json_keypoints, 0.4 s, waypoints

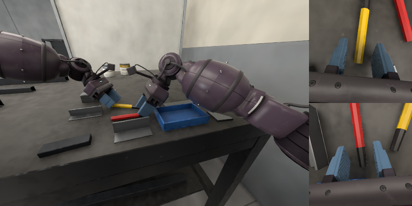R 591 244 30, -42 41 -81, 70 71 0, 42. L 588 392 28, 24 -65 -72, -93 -36 1, 42. Head 30 26. Camera 332 46 215, 78 45 -45, 50 -87 0
{"right": {"points": [640.6, 194.1, 126.9, 569.0, 221.8, 29.7, 612.3, 265.5, 29.8]}, "left": {"points": [558.9, 470.8, 114.8, 558.4, 381.3, 28.9, 616.7, 403.6, 28.1]}, "head": [0.523, 0.462]}

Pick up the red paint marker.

{"right": {"points": [640.9, 193.6, 118.4, 569.3, 221.3, 21.1, 612.6, 265.0, 21.2]}, "left": {"points": [558.8, 470.8, 106.3, 558.3, 381.4, 20.4, 616.6, 403.6, 19.5]}}
